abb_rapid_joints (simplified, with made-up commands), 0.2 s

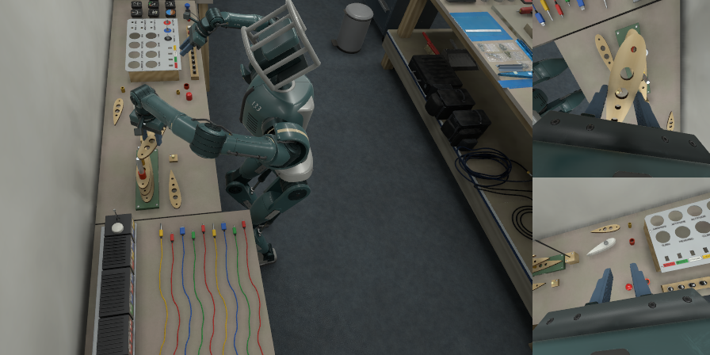R joints 110 114 -90 133 -97 69 21, 362 -441 281, 67 0 -75, 0 -100 0, 32. L joints 124 17 -118 83 -55 80 116, 491 67 283, 0 0 -100, 87 -49 0, 45. Torso joints 397. Base. Camera 346 1002 1357, -18 -55 -81, -98 16 11
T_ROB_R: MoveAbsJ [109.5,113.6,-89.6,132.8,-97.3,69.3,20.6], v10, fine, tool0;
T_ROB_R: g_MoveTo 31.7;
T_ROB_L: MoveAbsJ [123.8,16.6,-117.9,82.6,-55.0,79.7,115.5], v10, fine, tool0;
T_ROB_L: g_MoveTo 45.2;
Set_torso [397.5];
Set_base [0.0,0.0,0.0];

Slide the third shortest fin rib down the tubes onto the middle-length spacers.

T_ROB_L: MoveAbsJ [123.0,15.5,-119.9,79.3,-54.9,78.7,122.2], v100, fine, tool0;
T_ROB_L: g_MoveTo 32.7;
Set_base [-0.1,0.1,0.0];
